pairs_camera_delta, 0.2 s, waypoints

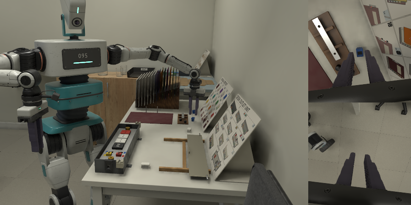R -437 166 1015, -1 97 26, -10 26 -96, 23. L 254 68 1760, -1 96 26, 93 11 -35, 27. Base. Camera 579, 1 -97 -26

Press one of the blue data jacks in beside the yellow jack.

R: position x=+0 y=+0 z=+0 | L: position x=+0 y=+0 z=+0 rotation rx=+0.1 ry=+0.1 rz=-0.3 | base forward=+0 left=+0 turn_left=+0.0
